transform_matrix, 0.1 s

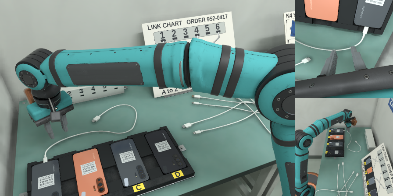R 501 656 901, 4 3 -100, -43 90 1, 34. Camera -71 547 1433, 75 -23 -62, -30 -96 0
matrix: -0.902 -0.431 0.036 0.501 -0.430 0.902 0.026 0.656 -0.044 0.008 -0.999 0.901; gripper: 0.034

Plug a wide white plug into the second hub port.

matrix: -0.671 -0.738 0.067 0.529 -0.734 0.675 0.080 0.625 -0.104 0.005 -0.995 0.902
